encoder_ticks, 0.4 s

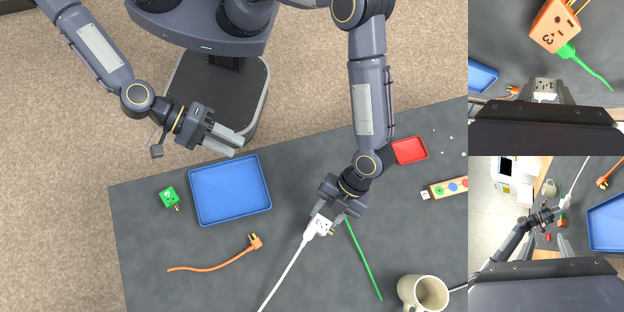R joints -12 63 35 72 31 28 -17, 527 267 230, 5 95 -32, 27 -32 -91, 46. L joints 40 43 1 68 18 40 109, 583 528 54, 52 -15 -84, 25 97 -1, 44. Torso joints 495. Camera 750 348 936, -27 -10 -96, -31 95 -1
1916,2760,2446,2865,2402,2367,1854,46,2503,2534,2062,2820,2257,2504,3293,44,495

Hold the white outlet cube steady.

1924,2769,2453,2863,2415,2371,1864,46,2527,2571,2076,2829,2273,2462,3253,34,495
